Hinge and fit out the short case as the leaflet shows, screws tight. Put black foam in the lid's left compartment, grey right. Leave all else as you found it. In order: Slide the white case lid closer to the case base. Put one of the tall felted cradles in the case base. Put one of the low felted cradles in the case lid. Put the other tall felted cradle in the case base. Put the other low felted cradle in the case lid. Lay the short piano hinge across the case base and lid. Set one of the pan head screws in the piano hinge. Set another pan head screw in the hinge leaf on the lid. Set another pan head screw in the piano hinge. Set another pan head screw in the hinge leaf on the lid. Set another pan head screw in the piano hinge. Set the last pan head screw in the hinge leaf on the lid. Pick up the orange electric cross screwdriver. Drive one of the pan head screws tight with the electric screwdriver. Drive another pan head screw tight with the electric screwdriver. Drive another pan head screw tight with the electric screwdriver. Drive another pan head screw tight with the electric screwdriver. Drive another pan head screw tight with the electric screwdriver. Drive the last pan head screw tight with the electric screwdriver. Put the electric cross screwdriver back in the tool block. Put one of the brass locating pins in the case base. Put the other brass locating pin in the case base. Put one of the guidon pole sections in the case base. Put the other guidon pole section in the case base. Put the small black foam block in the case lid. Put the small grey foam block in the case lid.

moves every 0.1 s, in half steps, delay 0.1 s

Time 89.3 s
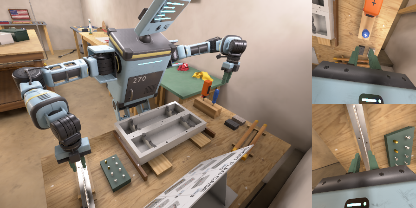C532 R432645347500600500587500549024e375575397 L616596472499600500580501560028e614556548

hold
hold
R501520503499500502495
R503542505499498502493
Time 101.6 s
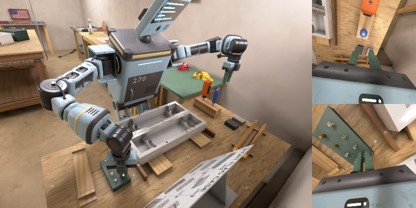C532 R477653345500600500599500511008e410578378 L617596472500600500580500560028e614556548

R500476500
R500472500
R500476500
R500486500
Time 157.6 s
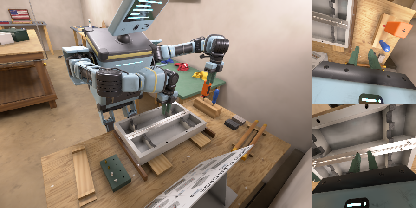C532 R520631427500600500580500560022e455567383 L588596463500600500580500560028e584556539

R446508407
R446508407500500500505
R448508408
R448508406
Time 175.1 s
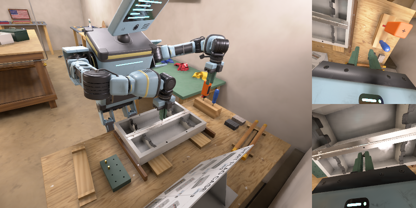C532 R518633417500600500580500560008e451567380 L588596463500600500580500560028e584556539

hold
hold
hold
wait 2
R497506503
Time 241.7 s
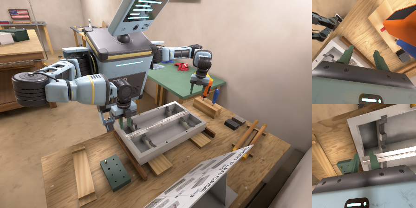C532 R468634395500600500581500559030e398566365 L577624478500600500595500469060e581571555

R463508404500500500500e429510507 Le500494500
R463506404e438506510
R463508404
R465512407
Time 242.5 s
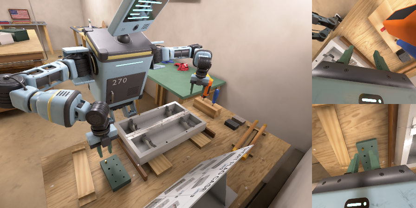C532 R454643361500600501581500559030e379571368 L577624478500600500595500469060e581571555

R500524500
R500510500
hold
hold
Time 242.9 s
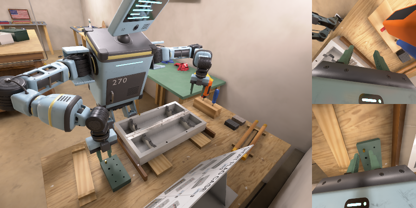C532 R454646361500600500581500559030e379572368 L577624478500600500595500469060e581571555

hold
R502512501500500500492
R500524500500500500488
R500528500
R500526500e504502499
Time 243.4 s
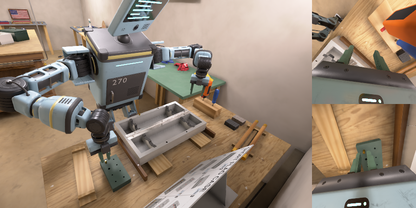C532 R454650361500600500581500559018e380574367 L577624478500600500595500469060e581571555

R500520500
R500512500
hold
hold
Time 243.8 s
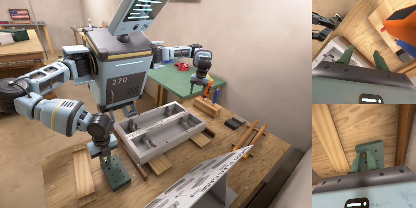C532 R454653361500600500581500559018e381574367 L577624478500600500595500469060e581571555

R500500500500500500483
hold
hold
hold
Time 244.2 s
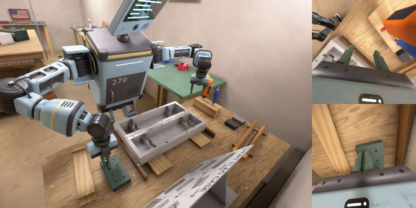C532 R454653361500600500581500559007e381574367 L577624478500600500595500469060e581571555

R500498500
R500486500
R500474500
R500472500
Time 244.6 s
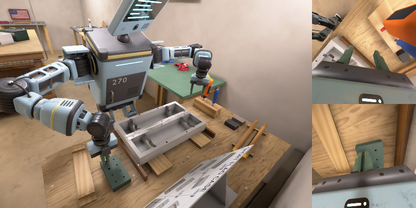C532 R454650361500600500581500559007e380573367 L577624478500600500595500469060e581571555

R500478500
R500486500
R500494500
R500498500
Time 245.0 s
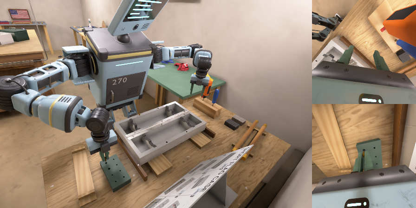C532 R454647361500600500581500559007e380572368 L577624478500600500595500469060e581571555

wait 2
R500484500
R500468500
R500466500
R499474502
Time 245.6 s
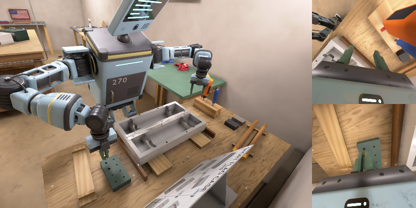C532 R454642361500600500581500559007e379570368 L577624478500600500595500469060e581570555

R500486500
hold
hold
R500500500
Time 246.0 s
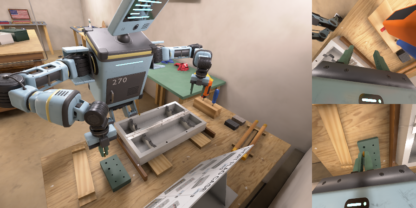C532 R454640361500600500581500559007e379570368 L577624478500600500595500469060e581571555

B500501500
B501504496
B502510490
B504518483
B506524477
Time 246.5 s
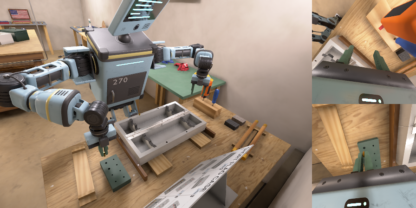C532 R454640362500600500582500557007e379570372 L580624476500600500594500466060e587571553

B507529472
B508531469
B508532468
B507531469
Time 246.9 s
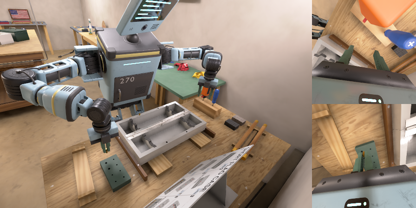C532 R455640367500600500587500549007e381570384 L591624469500600500591500458060e604571545

B507529471
B506525475
B505519481
B503512488
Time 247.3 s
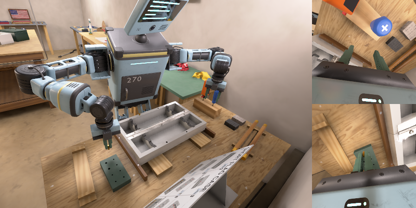C532 R456640372500600500591500542007e383570393 L600625463500600500587500451060e618571537

B501505495
hold
hold
hold
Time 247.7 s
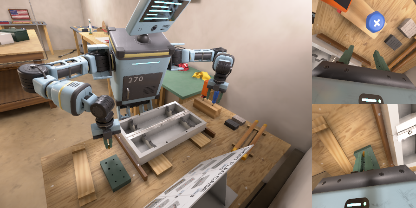C532 R456640372500600500591500542007e383570394 L600624462500600500587500450060e620571536

hold
R508480513500498500500
R518462529
R536462551500496500500
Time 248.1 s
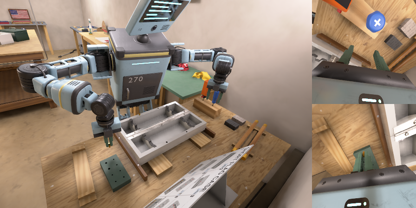C532 R458636375500600500591500542007e384568394 L600624462500600500587500450060e620571536

R550472573500494500500
R557480583500494500500
R558486588502494501500e557484478
R558490588502494501500e562482478
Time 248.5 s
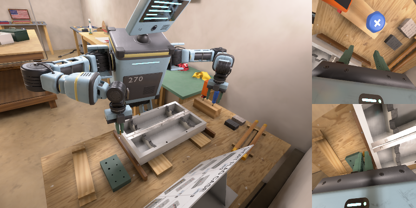C532 R470631392500600500589500546007e393565390 L600624462500600500587500450060e620571536

R558490588500494500500e570486478
R560490588501494498500e579488481
R560492587501494498500e586486486
R559490586501494498500
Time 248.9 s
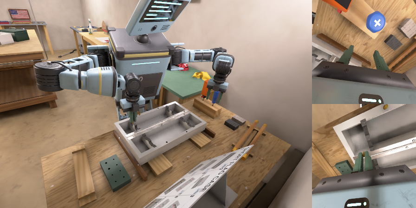C532 R483628411500600499586500550007e411562386 L600624462500600500587500450060e620570536

R558492588502494501500
R558492588502494501500
R559490586500494500500
R560490587501494498500e608484518
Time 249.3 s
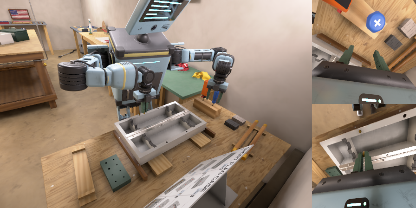C532 R496627430499600500584501554007e434560386 L600624462500600500587500450060e620570536

R558490588501494498500
R558490588
R557494583500496500500
R548508572502494501500
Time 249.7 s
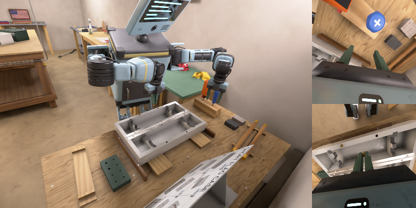C532 R509625449500600499582501557007e458558393 L600624462500600500587500450060e620571536

R537520556503494499500
R520532529
R507536511
R502524501
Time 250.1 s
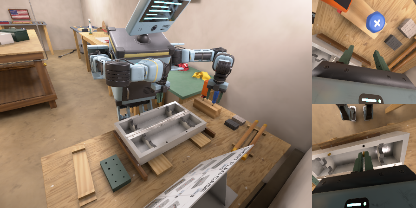C532 R514631457500600500581500559007e467562397 L600624462500600500587500450060e620571536

R500510500
hold
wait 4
R499500497
hold
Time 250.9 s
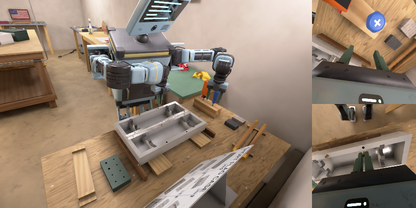C532 R514632457500600500581500559007e467563397 L600624462500600500587500450060e620571536

hold
hold
R497506503
R494514506
R494518504
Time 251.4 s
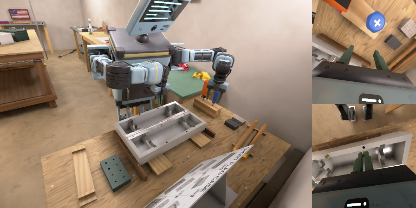C532 R513633457500600500581500559007e467563397 L600624462500600500587500450060e620571536

R497518503
R497514501
R500510500e503498503
R500508500
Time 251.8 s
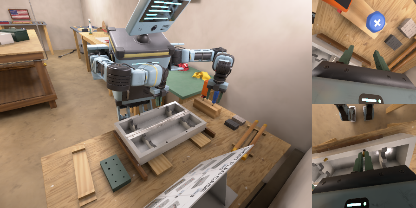C532 R513637458500600500581500559007e467565397 L600624462500600500587500450060e620571536

R500508500
R500508500
R500508500
R500506500
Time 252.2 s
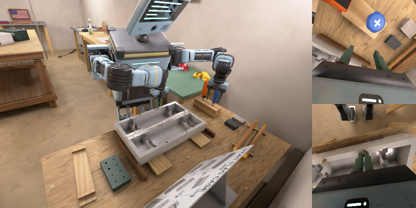C532 R513638458500600500581500559007e468565397 L600624462500600500587500450060e620570536

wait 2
R500502500
R500500500
R498500499
R497500497
hold
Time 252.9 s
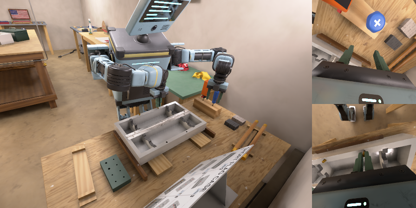C532 R512638458500600500581500559007e467565397 L600624462500600500587500450060e620571536

R501502498
R502502501
R503502503
R505502504
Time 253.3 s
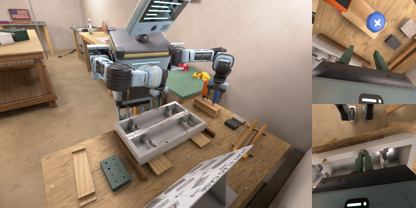C532 R512638457500600500581500559007e467565397 L600624462500600500587500450060e620570536

R505502504
R502504501
R499504497
R497504497
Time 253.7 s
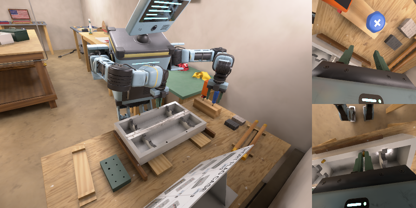C532 R513639458500600500581500559007e468565397 L600624462500600500587500450060e620571536

hold
hold
hold
R499504497
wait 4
R501504498
hold
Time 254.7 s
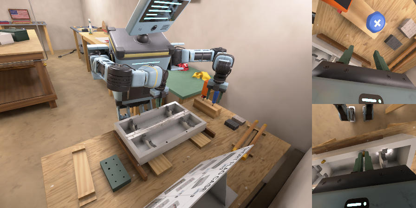C532 R513639458500600501581499559007e468566397 L600624462500600500587500450060e620571536

hold
R501502498
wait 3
R501504498
R501510498
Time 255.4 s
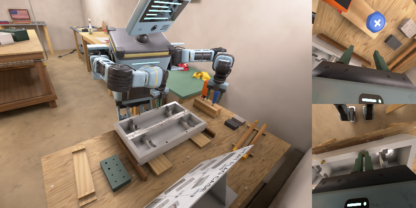C532 R513639458500600501581500559007e468566397 L600624462500600500587500450060e620570536

R501510498
R501508498498500499511
hold
hold
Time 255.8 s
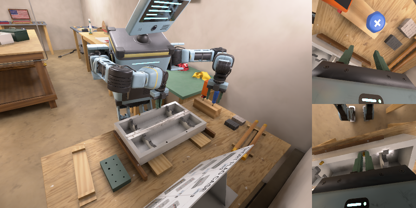C532 R513641458500600500581500559018e468567397 L600624462500600500587500450060e620571536

hold
hold
hold
R498476499 L523496480499502497500
R492454493 L548492456497506495500
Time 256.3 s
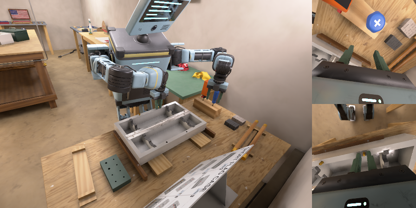C532 R513639458500600500581500559018e468566397 L602624460501600500586499449060e620570535

R474454477 L568488440496508492500
R454466460 L579486431494508492496
R438478444 L583484426494508492500
R428486435 L583484424492510491494e502486440
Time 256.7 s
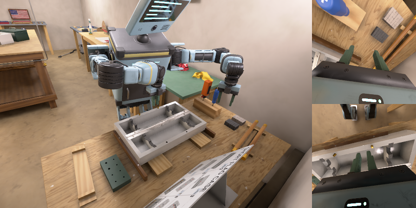C532 R504631450501600500581500559018e455561391 L618621446506600497583493444056e621569525

R424492429 L583484424492510491500e500484441
R421494431e382490475 L583484426493510489496e497486438
R423494431 L583484426493508489500
R423494431499500502500 L585484426492508491496
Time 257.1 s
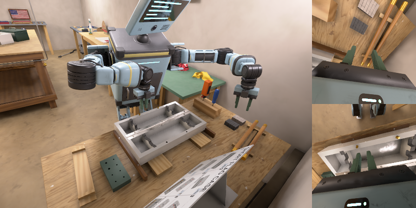C532 R487629435501600500581499559018e428559386 L636618429511599491578486439048e620566511

R423494431 L585486424492510491500
R424492429 L583488426492510491500
R422494429e372502526 L571500437492508491500
R421494431 L556516451494506492500e482504439
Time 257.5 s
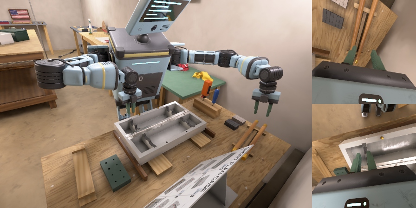C532 R469628419500600500580500559018e399561389 L653616414515598486573479434044e617566494

R423492433 L533530471496504494500
R423492431 L513532487
R423494431 L503526499
R423494431 L502510501
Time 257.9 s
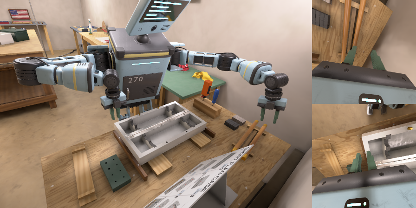C532 R452626405501600501581499559018e375565400 L657623410517597484571476433044e615568489

R422492429
R423494431e441512553
R428494435e454508546
R435494441497500501500
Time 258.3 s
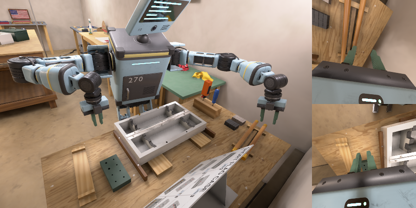C532 R436625390501600501581499559018e361568412 L657623410517597483571476434044e615568489

R448496454
R464498468
R481498481
hold
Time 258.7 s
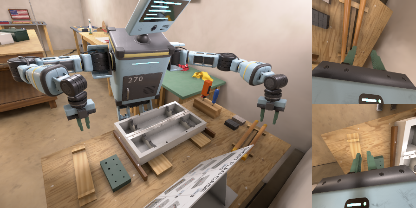C532 R427624382500600500580500559018e357570416 L657623410517597484571476434044e615568489

hold
hold
hold
L498528499
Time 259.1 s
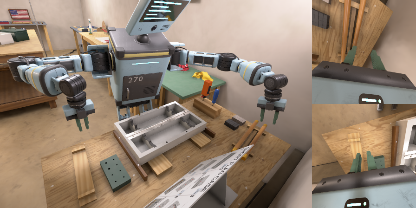C532 R427624382500600500580500559018e358570416 L657623410517597484571476434044e615568489

L497556501500502500500
L499574504500504500500
L497576503
L496582505500502500500
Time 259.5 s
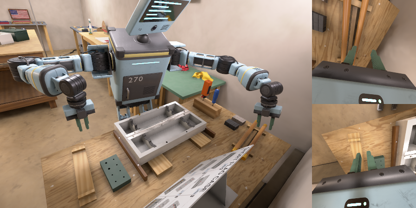C532 R427624382500600500580500559018e358570416 L656637410517597483570476432044e616575490

L497580503500504500500e497528497
L497574501
L498562499
L500546500
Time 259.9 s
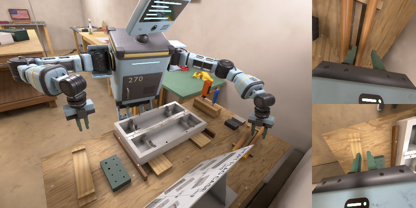C532 R427624382500600500581500559018e358570416 L656654411517597483568476431044e615582488

L502526501
L500512500
hold
hold
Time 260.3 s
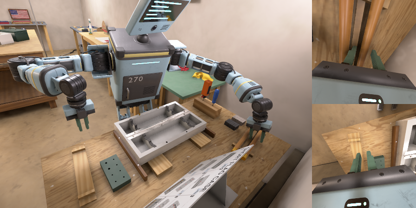C532 R427624382500600500581500559018e358570416 L656657411517597483568476431044e614583488

L500498500501500498460
L502498501501500498460
L502500501500500500466
hold
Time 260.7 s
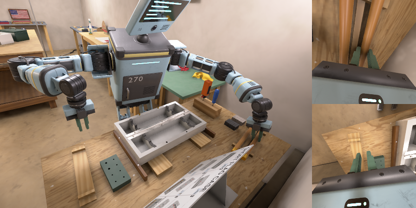C532 R427624382500600500581500559018e358570416 L656657411517597483568476431021e614583488

hold
hold
L498474499
L494448500
L475440505499500502500
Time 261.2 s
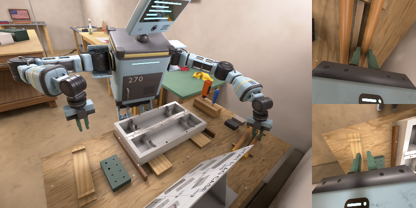C532 R427624382500600500580500559018e358570416 L656652411517597483568476431021e615581489

L449452509503502503500
L421466510503504503500e513472531
L402476511503504503500e511476531
L395482515504502506500e509484526
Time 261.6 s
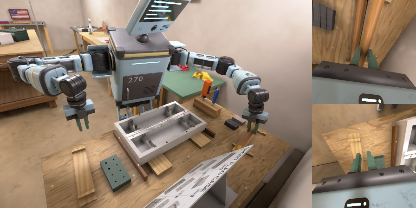C532 R427624382500600500581500559018e358570416 L640643413516598484567478429021e618575497

L392486516504502506500e506488521
L391488513504504506500e503490511
L391486513505504504500e500490500
L391488513505504504500e498492493
